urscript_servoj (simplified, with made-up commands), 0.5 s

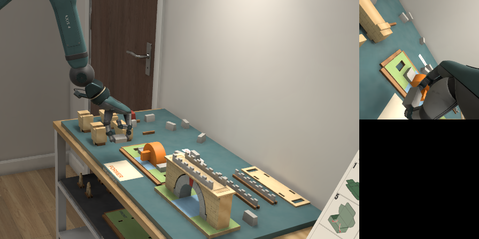R joints 16 36 130 -26 -25, 515 -127 107, 2 -27 -96, 100 7 0, 23, tips 14 19 124, 15 71 126, 6 44 69. Torso joints 731. Base. Camera 24 -1552 732, 41 84 -35, 91 -42 7
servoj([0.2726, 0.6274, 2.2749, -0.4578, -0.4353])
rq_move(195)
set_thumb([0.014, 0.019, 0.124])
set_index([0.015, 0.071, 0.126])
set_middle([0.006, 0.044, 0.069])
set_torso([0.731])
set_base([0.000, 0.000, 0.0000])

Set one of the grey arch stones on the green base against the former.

servoj([0.2734, 0.6296, 2.2683, -0.4484, -0.4341])
rq_move(235)
set_thumb([0.015, 0.024, 0.124])
set_index([0.015, 0.066, 0.125])
set_base([0.045, 0.000, 0.0002])
